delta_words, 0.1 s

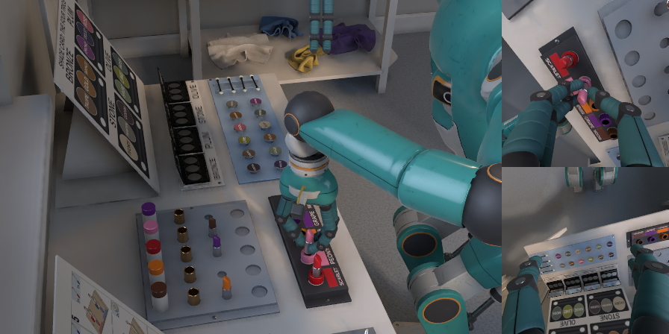R 126 561 1182, 0 100 0, 0 0 -100, 126, tips 0 -75 146, 12 74 147, -12 74 147. L 95 761 818, 4 100 -2, -94 4 33, 3, tips 0 11 145, 12 -11 147, -12 -8 147. Camera 816, 0 60 80, 100 0 0

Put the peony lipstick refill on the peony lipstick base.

R right 0 L down 6 close 3t500495498i500504498m500504499
